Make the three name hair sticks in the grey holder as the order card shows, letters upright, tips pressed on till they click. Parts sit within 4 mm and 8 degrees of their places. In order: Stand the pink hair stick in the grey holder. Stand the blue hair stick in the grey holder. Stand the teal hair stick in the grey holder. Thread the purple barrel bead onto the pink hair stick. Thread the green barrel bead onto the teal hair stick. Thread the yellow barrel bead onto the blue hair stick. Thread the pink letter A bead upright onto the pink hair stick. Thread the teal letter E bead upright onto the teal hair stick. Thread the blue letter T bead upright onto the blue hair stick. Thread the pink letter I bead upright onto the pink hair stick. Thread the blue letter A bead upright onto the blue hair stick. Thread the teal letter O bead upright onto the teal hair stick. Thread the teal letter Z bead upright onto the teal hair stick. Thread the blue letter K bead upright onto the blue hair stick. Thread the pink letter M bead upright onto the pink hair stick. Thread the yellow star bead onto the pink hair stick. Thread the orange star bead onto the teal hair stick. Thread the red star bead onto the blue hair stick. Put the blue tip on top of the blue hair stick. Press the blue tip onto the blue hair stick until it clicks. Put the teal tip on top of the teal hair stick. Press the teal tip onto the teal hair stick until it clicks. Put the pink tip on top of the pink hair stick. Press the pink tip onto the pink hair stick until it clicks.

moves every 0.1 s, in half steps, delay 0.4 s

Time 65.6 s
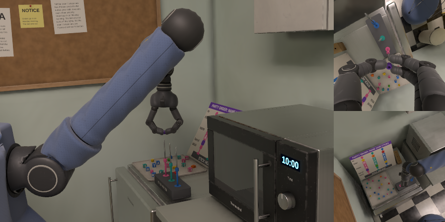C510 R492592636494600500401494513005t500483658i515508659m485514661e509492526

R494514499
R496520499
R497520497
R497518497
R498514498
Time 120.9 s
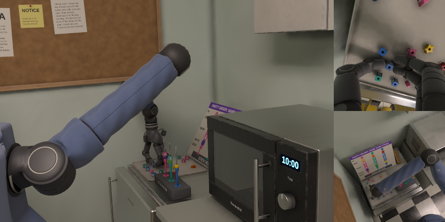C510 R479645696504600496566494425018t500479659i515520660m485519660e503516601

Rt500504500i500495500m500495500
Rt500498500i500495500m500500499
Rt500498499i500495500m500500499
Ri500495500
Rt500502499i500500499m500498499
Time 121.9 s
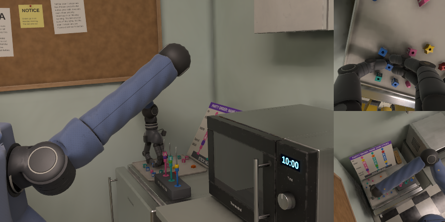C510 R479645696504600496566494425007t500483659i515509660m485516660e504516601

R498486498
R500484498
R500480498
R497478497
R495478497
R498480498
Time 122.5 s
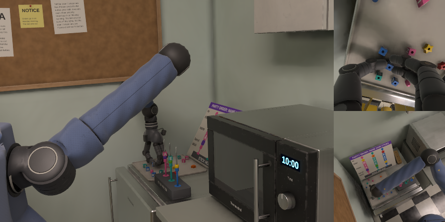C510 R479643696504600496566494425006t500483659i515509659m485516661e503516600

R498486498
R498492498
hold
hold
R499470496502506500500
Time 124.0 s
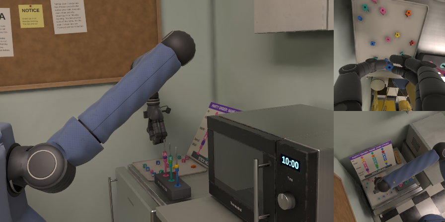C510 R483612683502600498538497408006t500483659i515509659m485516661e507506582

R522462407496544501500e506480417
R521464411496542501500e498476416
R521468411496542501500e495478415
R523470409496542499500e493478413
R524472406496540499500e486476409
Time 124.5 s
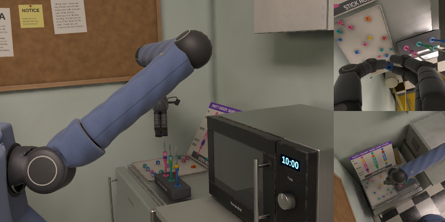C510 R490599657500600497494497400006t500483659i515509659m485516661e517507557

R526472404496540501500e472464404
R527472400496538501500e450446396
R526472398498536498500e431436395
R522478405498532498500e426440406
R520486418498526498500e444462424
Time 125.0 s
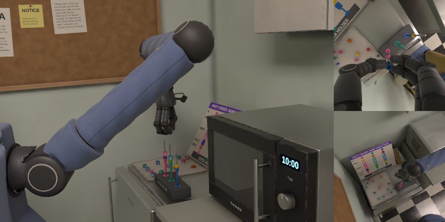C510 R497591633498600496458496410006t500483659i515509659m485516661e516501531

R515504441498518500500e481494451
R511518465498510500500
R504520483
R497512495
R496504499
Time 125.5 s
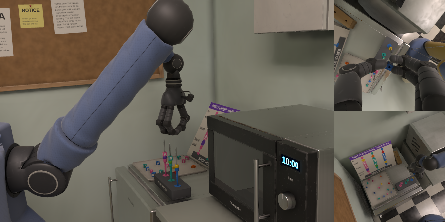C510 R503587609497600496433495426006t500483659i515509659m485516661e500487504

R496502499
hold
hold
hold
R498506498500502500500
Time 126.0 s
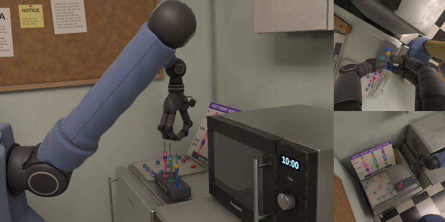C510 R505591606497600495431494428006t500483659i515509659m485516661e501489500

R498516498500504500500
R498522498
R498520498
R498518498
R497514497
R497508497
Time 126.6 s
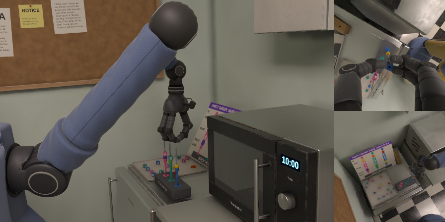C510 R504593606497600495430494429006t500483659i515509659m485516661e503491500

hold
R498496498
hold
R498500498
R498518498
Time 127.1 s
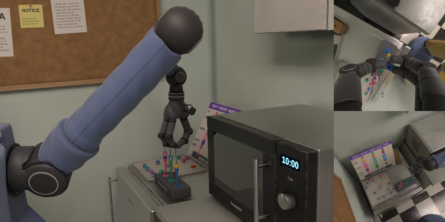C510 R504598606497600495430494429006t500483659i515509659m485516661e506493501

R498538498
R498554498
R498560498
R497550497
R497534497t500502499m500497499
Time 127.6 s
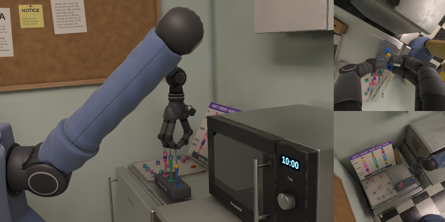C510 R504600606497600495430494429006t500483659i515509659m485516661e507494501

R498514498t500501500m500499500
Rt500499500i500501500m500501500
Rt500497500i500503500m500502500
Rt500496500i500504500m500504500
Rt500495500i500505500m500505500
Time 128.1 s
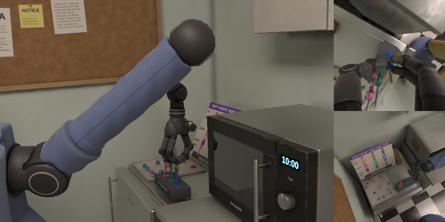C510 R505614606497600495430494429006t500483659i515509659m485516661e514501503

Rt500498500i500507501m500502500
Rm500500499
Ri500504500
Ri500502500
hold
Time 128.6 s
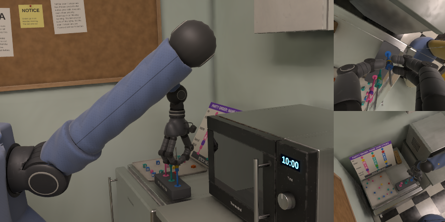C510 R504615606497600495430494429014t500479659i515513659m485519661e514502504

hold
hold
R498472498
R498442498
R497416497
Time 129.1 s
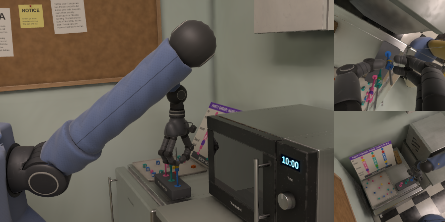C510 R504615606497600495430494429018t500479659i515519660m485520660e514502504

R499406504500498500500
R501424543500486500500e466454538
R505452587500472500500e478458585
R509478613500462500500e488468611
R510494619500458502500e491478617
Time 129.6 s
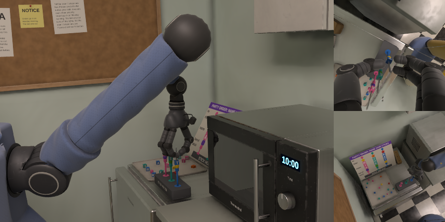C510 R504604606497600495430494429018t500479659i515519660m485520660e509497501

R507504615502454502500
R507512613504450499500e505506614
R507518611504446499500e517522611
R508526611504446499500e505518612
R508532609504446499500e506528609
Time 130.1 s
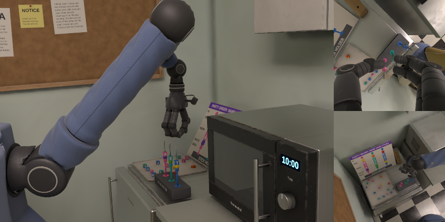C510 R506593629497600494451494413018t500479659i515519660m485520660e502485523

R507534605504446499500e507534605
R509542603502446502500e495530606
R509546603502444500500e483526608
R506552599504446499500e497544603
R507556595504450499500e500550598
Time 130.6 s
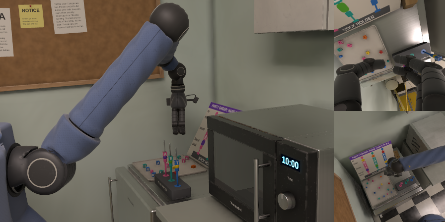C510 R509597656500600494492494400018t500479659i515519660m485520660e500487555

R510564588502454500500e507564595
R507568585502456500500e518580590
R506570572502462500500e521580575
R504568556502470500500e520572561
R501558533502480500500e519558541
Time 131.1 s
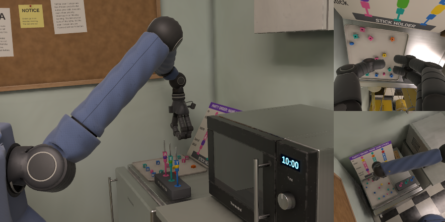C510 R511612687501600494546494411018t500479659i515519660m485520660e496495584

R501548514504488499500e517542523
R501532504504494499500e513528511
R498518500
R498506498
R497502497
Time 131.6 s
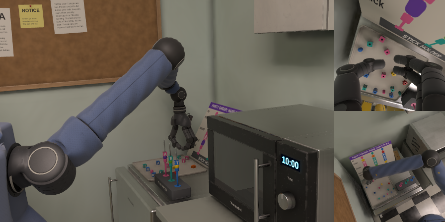C510 R512630705503600494571494430018t500479659i515519660m485520660e499512602

hold
hold
hold
R498510498
R498522498
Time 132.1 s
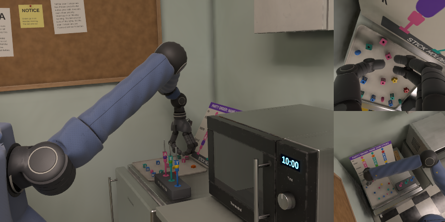C510 R512636706503600495573495432018t500479659i515519660m485520660e500515603

R498528498
R498528498
R497524497
R497516497
R497506497
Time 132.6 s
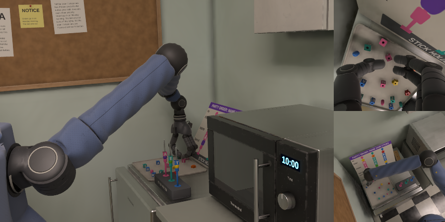C510 R512639706503600495573495432018t500479659i515519660m485520660e501516603

R498500498
hold
Rt500505500i500496500m500496500
Rt500506500i500495500m500495500
Ri500495500m500495500
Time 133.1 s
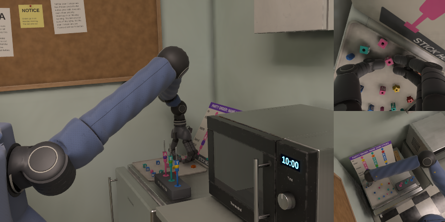C510 R512645706503600495573495432018t500479659i515519660m485520660e502519605

Rt500499500i500498500m500495500
Ri500500499m500495500
Rm500495500
Rm500495500
Rt500502499i500499500m500500499
Rt500504498i500497499m500500499
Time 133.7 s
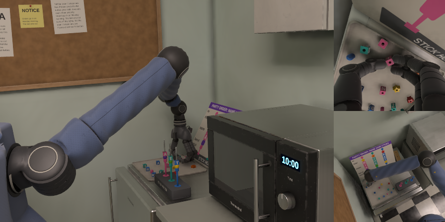C510 R512645706503600496573495432009t500482659i515516661m485513660e502519605

Rm500500499
hold
R498494498t500502499
R498490498
R500486498
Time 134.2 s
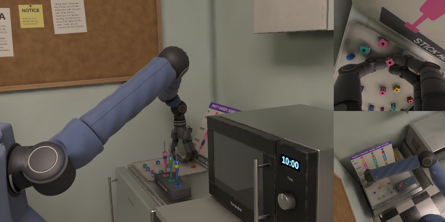C510 R512645706503600496573495432007t500483658i515516660m485509659e502519605

R499482496
R497478497
R498476498
R498476498
R498480498
R498486498
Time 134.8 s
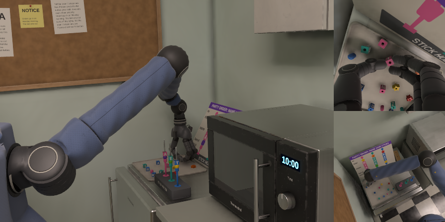C510 R512643706503600496573495432007t500483658i515516660m485509659e502518604

hold
hold
hold
R496470493500512500500e505504497
R494444483502528500500
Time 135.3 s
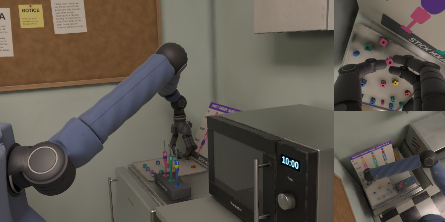C510 R512638706503600496573495432007t500483658i515516660m485509659e501516603

R488424466502548500500
R482420447502564500500
R480424437502572500500
R478432431502578502500
R476440430502580502500e516474435
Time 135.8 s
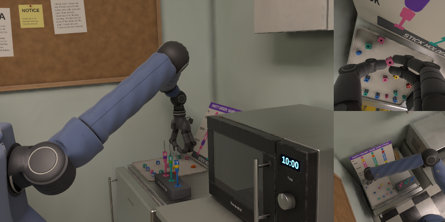C510 R511631704503600496562495422007t500483658i515516660m485509659e502514600

R476444430500580502500e494452438
R476444430498580502500e488452439
R476448430498580502500e494462436
R478452431498580502500e502474434
R478454429498582502500e503476432
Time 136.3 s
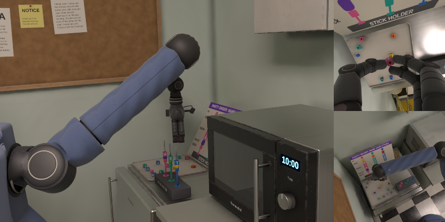C510 R507615689500600499504499400007t500483658i515516660m485509659e510508580

R477454427499580504500e503478430
R473452424499580504500e494470426
R471450418497580505500e497480423
R471450414497578503500e490478418
R473458416497570505500e494486419
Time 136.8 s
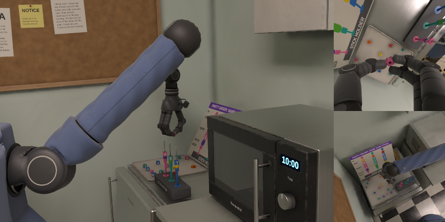C510 R501601668498600500429499430007t500483658i515516660m485509659e509498560

R475464424497558505500e494486428
R481488443497538503500e491486449
R488508464496522501500e496496472
R492514483498510500500e506508492
R497512495e510510500
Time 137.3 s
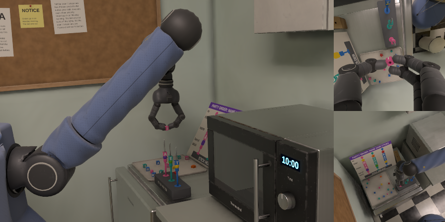C510 R494589646495600502400496492007t500483658i515516660m485509659e508492536

R497506497498500500500
R497500497
hold
R498498498
R498498498
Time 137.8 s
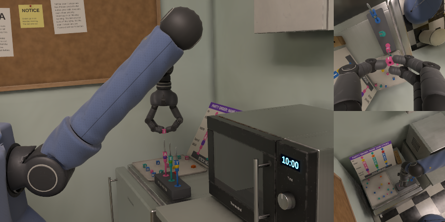C510 R492591640495600502400495507007t500483658i515516660m485509659e508491528

hold
R498498498
R499506496500502500500
R499514496500504500500
R499518496
R498518498
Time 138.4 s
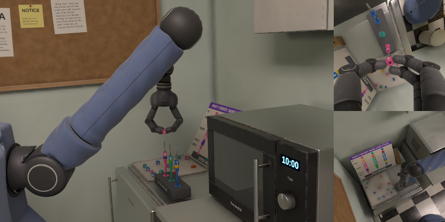C510 R492592640495600501400495507007t500483658i515516660m485509659e508491528

R498518498502500500500
R497514497
R497506497
R498500498
hold
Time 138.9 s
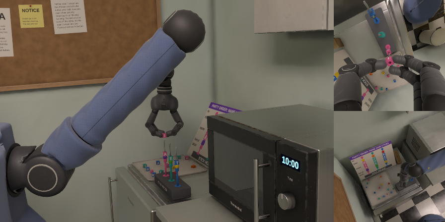C510 R492596639495600501401495509007t500483658i515516660m485509659e510494529

Rt500502500i500496499
R499500496
R499514496
R498528498
R498540498
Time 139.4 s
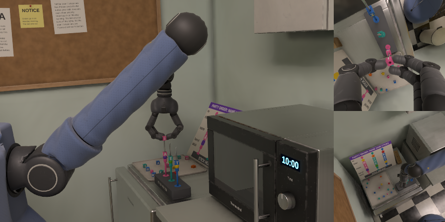C510 R492598640495600502401495509007t500483658i515516660m485509659e511495529

R498544498
R498536498
R495524497i500497498m500499500
R495510497t500501500i500499500m500499500
Rt500499500i500501500m500501500
